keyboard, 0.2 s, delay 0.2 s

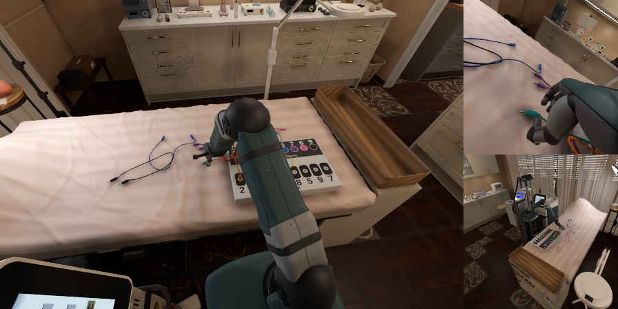R -121 771 635, -17 99 -3, -18 0 98, 17, tips 17 24 107, 17 70 108, 6 43 74. Base. Head -12 49. Camera 798, 0 75 66, 100 0 0

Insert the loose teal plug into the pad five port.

> a1 f3 i1 q4 l3 x1 thumb 0 -1 0 index 0 1 1 middle 0 1 1
